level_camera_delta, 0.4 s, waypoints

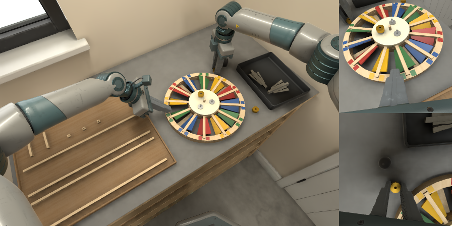R 191 670 624, 1 100 0, 19 0 -98, 23. L -29 646 399, 60 79 15, 24 0 -97, 0. Base. Camera 1549, -3 86 51, 100 3 0

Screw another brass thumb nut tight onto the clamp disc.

R500464500500500500477 L500504500500500501500 B500500500
